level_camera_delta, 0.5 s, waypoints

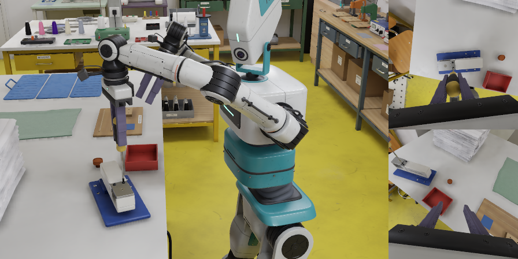R -184 590 1675, -46 84 -29, -53 0 85, 66. L -215 572 1278, 0 100 0, -42 0 91, 29. Base. Camera 791, -1 39 92, 100 1 0

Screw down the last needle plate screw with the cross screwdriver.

R500500500 L500502500500634500481 B500500500
